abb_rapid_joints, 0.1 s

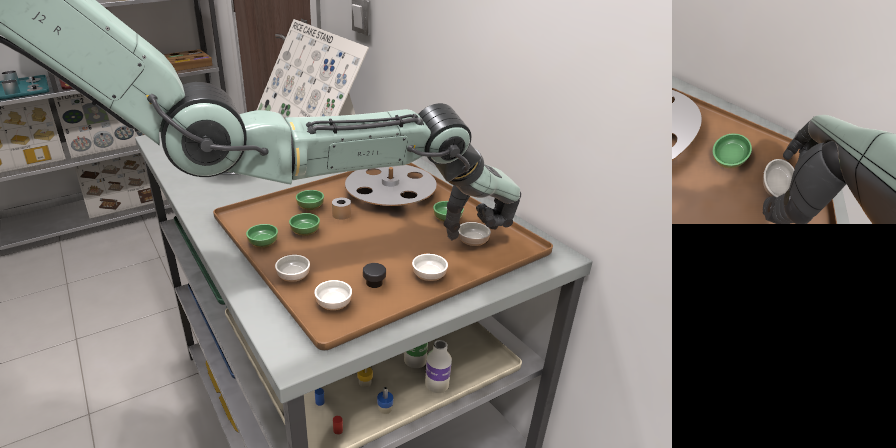R joints 28 35 52 14 -51 -6, 748 -285 37, 8 16 -98, 91 -42 0, 43, tips 20 13 149, 19 98 150, 8 53 90, -13 48 80. Torso joints 760. Base. Camera -34 -709 562, 61 61 -51, 69 -72 -3
MoveAbsJ [28.5,35.2,51.9,13.6,-50.7,-5.6], vmax, fine, tool0;
g_MoveTo 43.2;
Set_thumb [19.8,13.2,148.6];
Set_index [19.3,98.3,149.7];
Set_middle [8.1,52.8,89.7];
Set_ring [-13.4,48.3,80.2];
Set_torso [760.2];
Set_base [0.0,0.0,0.0];

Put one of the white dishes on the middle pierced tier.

MoveAbsJ [28.5,35.0,51.8,13.6,-50.2,-5.7], vmax, fine, tool0;
g_MoveTo 20.2;
Set_thumb [19.8,24.2,148.6];
Set_index [19.3,87.3,149.7];
Set_middle [7.3,52.7,89.8];
Set_ring [-13.4,48.3,80.4];
